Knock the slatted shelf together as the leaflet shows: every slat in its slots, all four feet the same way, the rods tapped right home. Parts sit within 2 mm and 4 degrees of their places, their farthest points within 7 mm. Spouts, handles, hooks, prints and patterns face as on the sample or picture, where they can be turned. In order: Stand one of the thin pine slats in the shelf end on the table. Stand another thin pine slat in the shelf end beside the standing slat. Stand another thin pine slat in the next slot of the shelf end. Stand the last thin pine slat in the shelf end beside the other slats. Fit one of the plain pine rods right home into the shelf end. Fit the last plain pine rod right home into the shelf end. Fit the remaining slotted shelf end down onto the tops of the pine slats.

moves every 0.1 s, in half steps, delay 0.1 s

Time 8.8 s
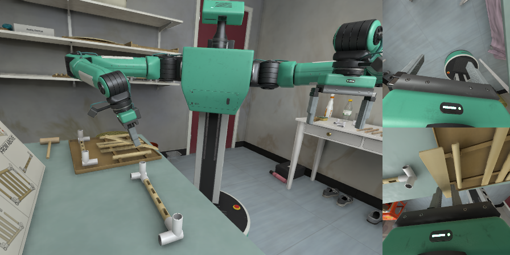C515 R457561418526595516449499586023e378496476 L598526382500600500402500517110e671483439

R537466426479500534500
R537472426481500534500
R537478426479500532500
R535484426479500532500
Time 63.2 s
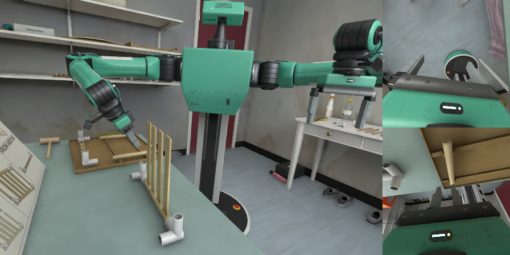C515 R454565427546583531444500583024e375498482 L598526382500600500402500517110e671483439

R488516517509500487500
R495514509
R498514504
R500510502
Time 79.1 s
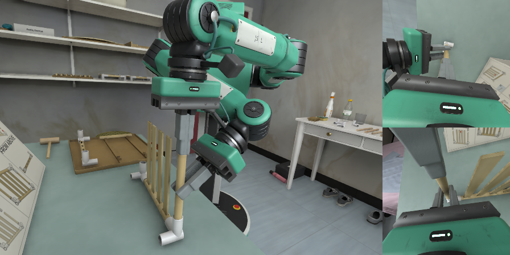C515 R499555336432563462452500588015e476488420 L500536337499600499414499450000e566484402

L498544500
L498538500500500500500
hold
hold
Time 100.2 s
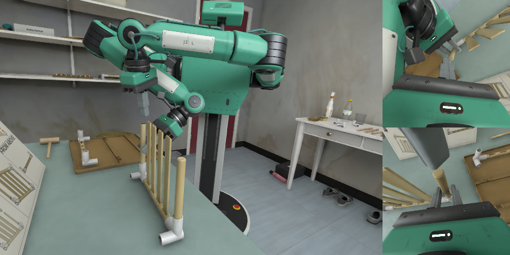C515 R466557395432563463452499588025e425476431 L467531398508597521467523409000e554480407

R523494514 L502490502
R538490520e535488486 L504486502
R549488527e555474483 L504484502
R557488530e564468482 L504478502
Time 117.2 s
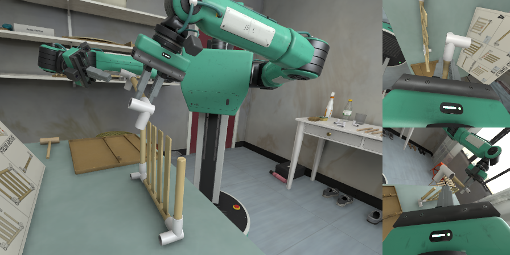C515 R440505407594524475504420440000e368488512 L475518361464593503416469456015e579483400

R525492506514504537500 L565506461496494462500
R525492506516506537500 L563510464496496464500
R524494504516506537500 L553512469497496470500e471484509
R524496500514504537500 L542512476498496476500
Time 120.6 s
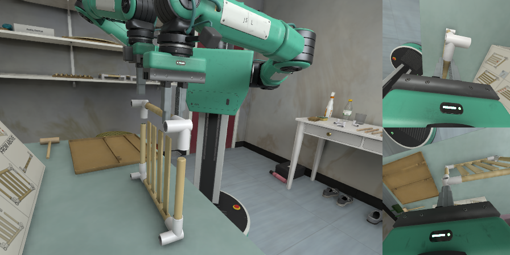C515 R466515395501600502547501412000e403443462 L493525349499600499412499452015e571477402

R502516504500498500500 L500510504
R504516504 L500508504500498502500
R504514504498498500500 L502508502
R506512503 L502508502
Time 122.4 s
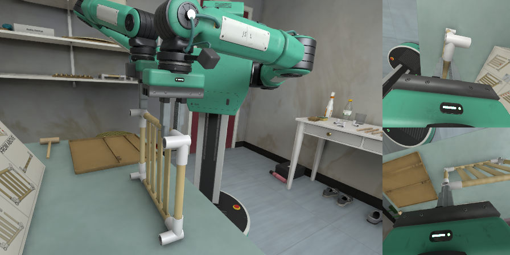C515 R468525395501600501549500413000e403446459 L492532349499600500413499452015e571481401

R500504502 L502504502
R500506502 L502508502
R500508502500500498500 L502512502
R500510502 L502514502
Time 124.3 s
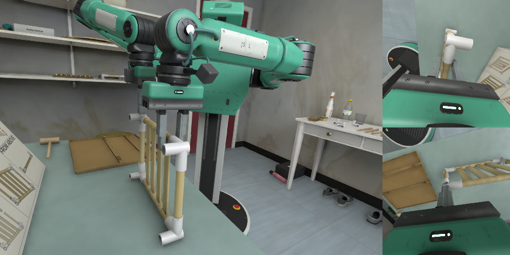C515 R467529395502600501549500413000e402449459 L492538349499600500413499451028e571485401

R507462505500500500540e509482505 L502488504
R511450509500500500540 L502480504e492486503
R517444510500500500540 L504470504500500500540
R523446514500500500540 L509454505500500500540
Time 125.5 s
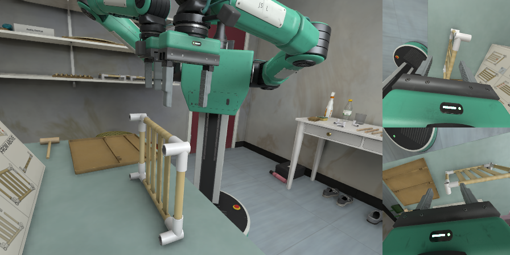C515 R474511399502600501549500413070e406440462 L499516352499600500413499451069e579473401

hold
hold
hold
hold
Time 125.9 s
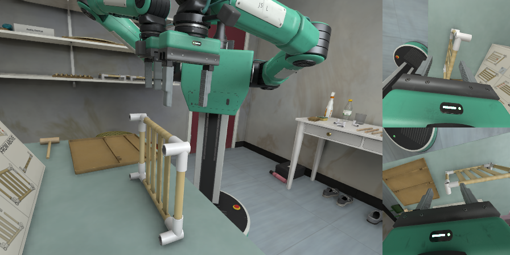C515 R474511399502600501549500413070e406440462 L499516353499600500413499451069e579473401

hold
hold
hold
hold
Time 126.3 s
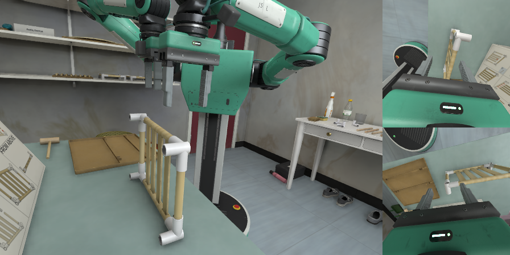C515 R474511399502600501549500413070e406440462 L499516353499600500413499451069e579473401

done
